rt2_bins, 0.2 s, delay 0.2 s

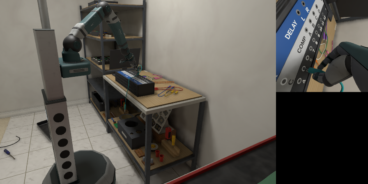R 631 146 943, 41 -39 -83, 55 83 -12, 2, tips 17 34 124, 16 58 124, 7 45 62. Base. Camera -190 -1230 1339, 48 80 -35, 86 -51 0

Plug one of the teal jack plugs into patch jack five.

0 128 128 125 128 128 128 255 129 133 125 129 123 125 128 128 128 128 128 128
